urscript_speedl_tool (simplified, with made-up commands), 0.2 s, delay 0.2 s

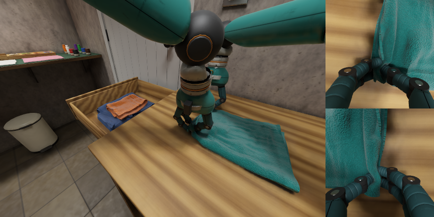R 174 235 359, -5 99 -15, -82 5 57, 3, tips 0 -17 145, 12 2 147, -12 4 146. L 93 235 245, 17 96 20, 82 -2 -57, 0, tips 0 8 143, 12 -4 147, -12 -14 143. Base. Head 6 34. Camera 1059, 0 56 83, 100 0 0

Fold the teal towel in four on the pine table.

right: speedl(in_tool([0.008, -0.043, -0.063, -0.12, 0.06, -0.02]), a=5)
right: rq_move(254)
right: set_thumb([0.000, 0.000, 0.000])
right: set_index([0.000, 0.000, 0.000])
right: set_middle([0.000, 0.000, 0.000])
left: speedl(in_tool([0.016, 0.038, -0.064, 0.06, -0.01, 0.02]), a=5)
left: rq_move(255)
left: set_thumb([0.000, 0.039, 0.025])
left: set_index([0.000, -0.033, 0.021])
left: set_middle([0.000, -0.031, 0.010])
set_base([0.000, 0.000, 0.00])
set_head([0.00, 0.00])
